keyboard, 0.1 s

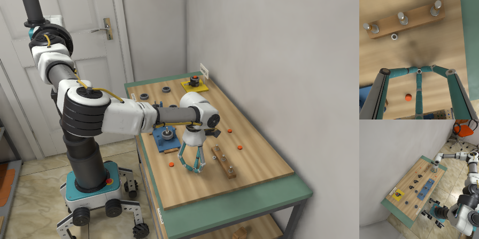R 35 752 714, 0 100 0, -46 1 -89, 10, tips 0 -11 199, 10 6 199, -10 6 199. Base. Camera 782, -2 59 81, 100 3 0

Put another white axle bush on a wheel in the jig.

> x10
